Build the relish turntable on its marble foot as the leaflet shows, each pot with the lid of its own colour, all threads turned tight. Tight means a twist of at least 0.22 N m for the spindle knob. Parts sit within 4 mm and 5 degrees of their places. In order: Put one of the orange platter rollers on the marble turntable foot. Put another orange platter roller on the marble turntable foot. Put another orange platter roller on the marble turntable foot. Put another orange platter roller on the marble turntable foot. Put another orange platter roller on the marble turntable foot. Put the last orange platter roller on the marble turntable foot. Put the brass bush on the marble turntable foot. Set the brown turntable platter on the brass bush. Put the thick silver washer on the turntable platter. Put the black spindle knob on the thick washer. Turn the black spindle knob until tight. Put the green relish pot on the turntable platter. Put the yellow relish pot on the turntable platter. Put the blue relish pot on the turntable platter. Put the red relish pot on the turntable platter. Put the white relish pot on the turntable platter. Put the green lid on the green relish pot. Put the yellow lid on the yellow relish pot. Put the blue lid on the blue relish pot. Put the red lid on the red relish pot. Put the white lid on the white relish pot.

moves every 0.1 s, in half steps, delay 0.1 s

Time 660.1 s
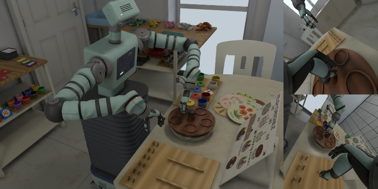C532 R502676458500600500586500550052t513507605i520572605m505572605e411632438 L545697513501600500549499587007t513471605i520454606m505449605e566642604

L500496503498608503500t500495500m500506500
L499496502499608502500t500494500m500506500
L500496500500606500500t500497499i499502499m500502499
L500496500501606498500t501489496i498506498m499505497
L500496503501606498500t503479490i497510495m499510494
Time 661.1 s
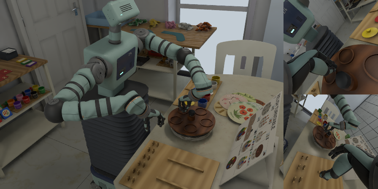C532 R502676457500600500586500550052t513507605i520572605m505572605e411632438 L545696512497600499581502441000t513463604i521458606m505457605e551643567

hold
hold
Lt501502500i501496501m500497500
Lt500513501i502486502m501488501
Lt500521501i501479502m501480501
Lt500519500i500478500m500482500
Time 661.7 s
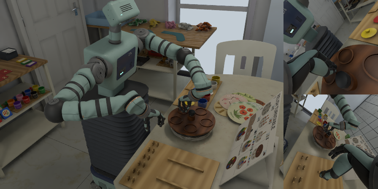C532 R502676458500600500586500550052t513507605i520572605m505572605e411632438 L545696512498600500580501440000t512468604i520457606m505453605e551642566

Lt500514499i500486499
Lt501514500i499492498
Lt501515501
Lt502516501
Lt502518501
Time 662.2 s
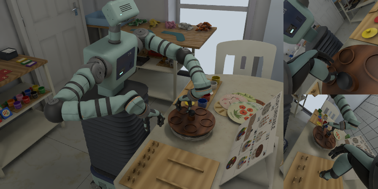C532 R502676458500600500586500550052t513507605i520572605m505572605e411632438 L544696512498600500580501440030t512478603i520435606m505435605e551642566

Lt502519501
Lt502520501
Lt503521501
Lt503522501
Lt503523500
L509502502t504524500
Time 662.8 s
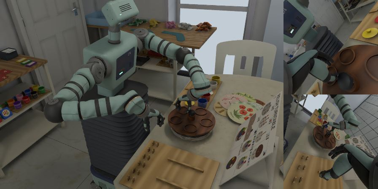C532 R502676458500600500586500550052t513507605i520572605m505572605e411632438 L544696512498600500580501440033t512481604i520435605m505435605e551642566

Lt504525499
L509502502501498498500t504526499
L512502501501480498500t504527499
L512502501502454501500
L512504501502430501500t505526498
L512502504500412500500t507523498e539512568
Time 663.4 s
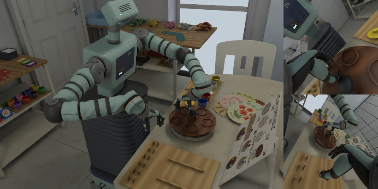C532 R501676457500600500586500550052t513507605i520572605m505572605e411632438 L544696512499600500589501454040t510487605i520435605m505435605e553643569

L511502508500404500500t509521498e543512584
L513502509499400502500t512520498e538514590
L511502508499400502500t512515497e531510590
L504498505497402500500t502497500
L496496502497402500500t497485502
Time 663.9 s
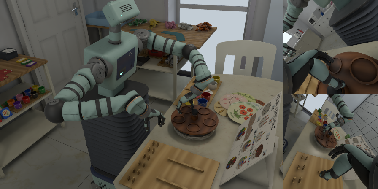C532 R502676458500600500586500550052t513507605i520572605m505572605e411632438 L546697512500600500592500538058t517506603i520435605m505435605e563646591

L494496501497402500500t496483502
L497496500497404500500t496488500
L499496504499406502500
L498498506499406502500
L498496503497404500500t500499500
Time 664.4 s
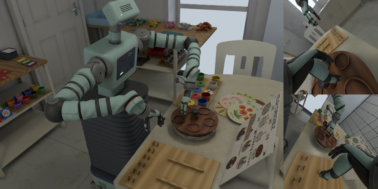C532 R502676458500600500586500550052t513507605i520572605m505572605e410632438 L545697512501600500534500594041t513489605i520435605m505435605e567639605

L498494499497402500500
L498496499498404499500
L500496500498416499500
L502496501498434499500
L500496503500460497500
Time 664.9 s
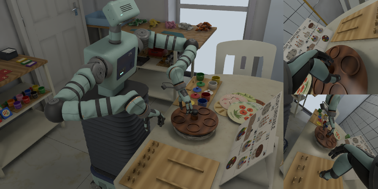C532 R502676458500600500586500550052t513507605i520572605m505572605e411632438 L545697512501600499442501582040t513487605i520435605m505435605e566642598

hold
hold
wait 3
L500500503
hold
Lm500499500
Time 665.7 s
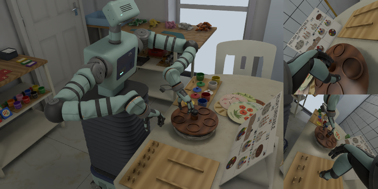C532 R502676458500600500586500550052t513507605i520572605m505572605e411632438 L545697512502600499429502570039t513487605i520435605m505435605e565642594

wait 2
Lt500496500i500504500m500504500
L500498503502504501500t500495500i500505500
L500498503502506501500t500495500i500505500m500505500
L499498502499508502500t500496500i500505500m500505500
L498498503499526502500t500496500i500505500m500505500
L499496504500550500500t500496500i500505500m500505500
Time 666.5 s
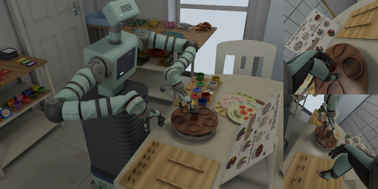C532 R502676458500600500586500550052t513507605i520572605m505572605e411632438 L545697512501600500432501573029t513482605i520441605m506440605e565642595

L499496504500572500500t500496500i500505500m500505500
L498498503500586500500t500495500i500505500m500505500
L499498504500594500500t500495500i500505500m500505500
L499496504499594502500t500495500i500505500m500505500
L500496503499594502500t500495500i500505500m500505500
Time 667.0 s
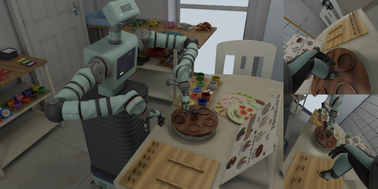C532 R502676458500600500586500550052t513507605i520572605m505572605e411632438 L545697513502600500495500600015t513476605i520448605m506448605e567639605

L502496501499594502500t500495500i500506500m500505500
L500496500499594502500t500495500i500506500m500505500
L499496502499596502500t499495500i500506500m500505500
L498496503502596501500t499495500m500504500
L498496503500596500500t500495500
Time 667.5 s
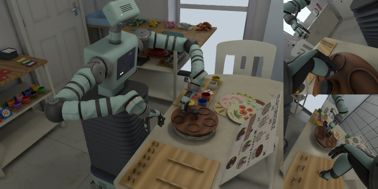C532 R502676458500600500586500550052t513507605i520572605m505572605e411632438 L546697513500600499568501573001t513469605i520455606m506455605e566643599

L499496502500594500500t501492497i499504498m499504498
L499498502500594500500t501487495i498505498m499506497
L499496502501596498500t501492497i499502499m499504498
L500496503501594498500t501496499i500499500m500502499
L500496503500580497500i501500500
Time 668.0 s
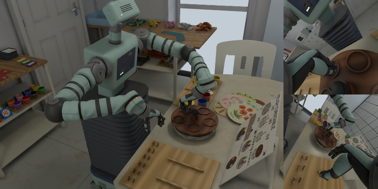C532 R502676458500600500586500550052t513507605i520572605m505572605e411632438 L546697513497600499598502482000t512465604i519460605m505459605e558644577

L499498504501560496500t501496499i501500500
L499498504502534497500i500499500
Lt501496499m500501500
hold
hold
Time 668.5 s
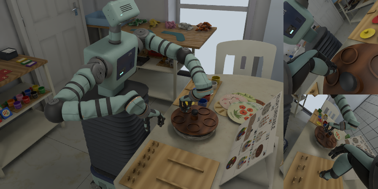C532 R502676458500600500586500550052t513507605i520572605m505572605e411632438 L546697513498600500580502440000t512466605i520460605m505459605e551642566

Lt501496499m500501499
Lt501502500i501494501m500495500
Lt501513500i502484502m501486501
Lt501517500i501476501m500477502
Lt500517500m500483500
Lm499490499
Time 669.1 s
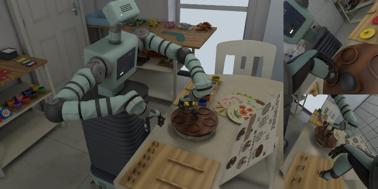C532 R502676458500600500586500550052t513507605i520572605m505572605e411632438 L546697513498600501580502440024t513478605i521443607m506441607e551642566

Li499495499
hold
hold
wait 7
L498494503
hold
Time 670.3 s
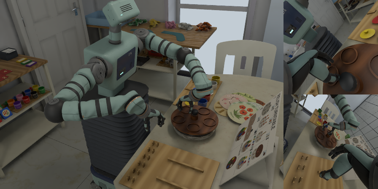C532 R502676458500600500586500550052t513507605i520572605m505572605e411632438 L546697513498600501580502440038t513486605i520435605m505435606e551642566

hold
hold
L498498503498476499500
L498498503498448499500
L499498504500426500500
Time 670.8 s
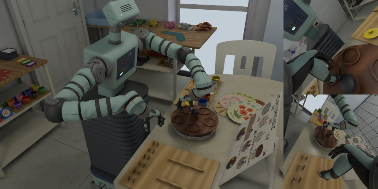C532 R502676457500600500586500550052t513507605i520572605m505572605e411632438 L546697513499600500587501451038t513486605i520435605m505435606e552642568

L499498504499412502500
L499498504499406502500e538512580
L499498504500404500500
L499496502498404499500
L499496502497404500500
